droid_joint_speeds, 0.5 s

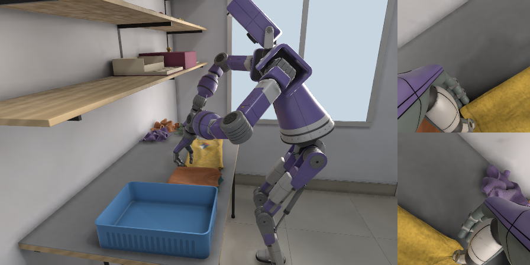R joints -58 141 36 96 57 -30 78, 504 -222 39, -24 -3 -97, 97 8 -24, 22, tips 15 28 125, 21 64 125, 4 65 125, -12 65 122. L joints 66 46 -68 106 36 -74 64, 465 165 37, -24 -3 -97, -97 -8 24, 26, tips 15 -26 124, 21 -67 125, 4 -67 125, -12 -68 121. Torso joints 452. Base. Camera 227 1278 569, 15 -94 -32, -99 -14 -3

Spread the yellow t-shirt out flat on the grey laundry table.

[0.29, -0.15, -0.08, 0.29, -0.02, 0.01, -0.17, 0.57, 0.000, -0.018, 0.001, 0.000, 0.020, 0.000, 0.000, 0.018, 0.000, 0.000, 0.019, 0.000, 0.10, 0.07, 0.04, 0.29, -0.01, -0.23, 0.19, 0.53, -0.001, 0.021, 0.001, 0.000, -0.019, 0.001, 0.000, -0.020, 0.001, 0.000, -0.021, 0.000, 0.001, 0.000, 0.000, 0.000]
